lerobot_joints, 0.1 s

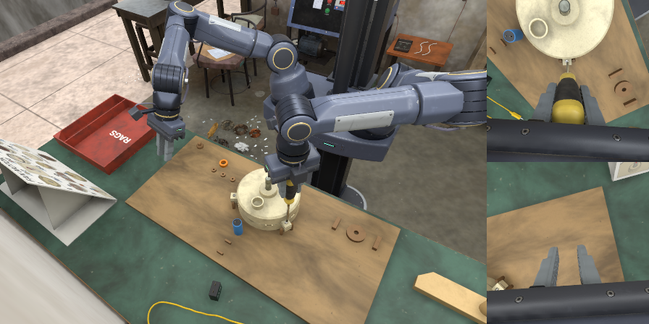R joints 48 51 75 91 98 -75 48, 570 -289 1046, 34 -6 -94, -17 -99 0, 24. L joints 13 52 59 80 122 -89 -76, 515 84 1074, -1 0 -100, -80 60 0, 29. Torso joints 576. Base. Camera 917 270 1673, -52 -41 -75, -56 83 -7
{"right_j1.pos": 47.6, "right_j2.pos": 50.9, "right_j3.pos": 75.0, "right_j4.pos": 91.2, "right_j5.pos": 98.3, "right_j6.pos": -75.0, "right_j7.pos": 47.6, "right_grip.pos": 22, "left_j1.pos": 12.9, "left_j2.pos": 51.6, "left_j3.pos": 59.4, "left_j4.pos": 80.1, "left_j5.pos": 122.5, "left_j6.pos": -89.0, "left_j7.pos": -75.5, "left_grip.pos": 26, "t1.pos": 576.0, "forward.pos": 0.0, "left.pos": 0.0, "turn_left.pos": 0.0}

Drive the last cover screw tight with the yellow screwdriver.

{"right_j1.pos": 47.6, "right_j2.pos": 50.9, "right_j3.pos": 75.0, "right_j4.pos": 91.2, "right_j5.pos": 98.2, "right_j6.pos": -74.9, "right_j7.pos": 47.6, "right_grip.pos": 22, "left_j1.pos": 11.4, "left_j2.pos": 49.3, "left_j3.pos": 55.6, "left_j4.pos": 80.8, "left_j5.pos": 125.1, "left_j6.pos": -86.5, "left_j7.pos": -45.5, "left_grip.pos": 0, "t1.pos": 576.3, "forward.pos": 0.1, "left.pos": 0.0, "turn_left.pos": 0.0}
